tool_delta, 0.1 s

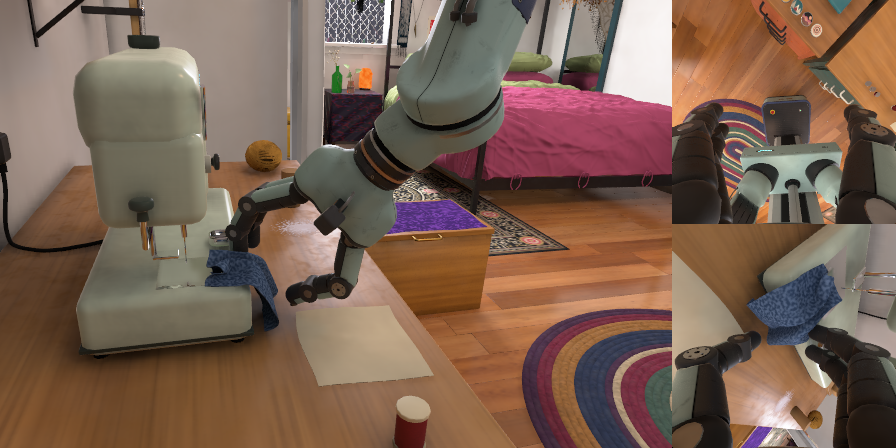R -62 259 529, -60 75 26, -72 -65 23, 60, tips 0 -42 176, 15 41 177, -15 41 178. L 438 -52 -67, 0 100 0, -87 0 50, 152, tips 0 92 177, 15 -91 178, -15 -91 178. Camera 320, 1 36 93, 100 -4 0

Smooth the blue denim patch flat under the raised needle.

R499502508502499500499t500500500i500498502m500500500 L500501500500500500500
